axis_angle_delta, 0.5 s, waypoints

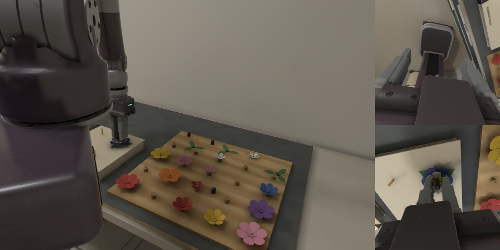R 437 -307 83, -1 0 -100, -78 -63 0, 20. L 349 29 276, 0 0 -100, 0 -100 0, 94. Base. Camera -285 -218 469, 82 -36 -44, -39 -92 4

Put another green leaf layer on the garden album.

right position: -0.1 -0.2 1.2; rotation: -0.30 0.88 0.36 0.1; gripper: 2.0
left position: 0.0 0.0 0.0; rotation: -0.66 -0.75 0.00 0.1
base: 0.0 0.0 0.0
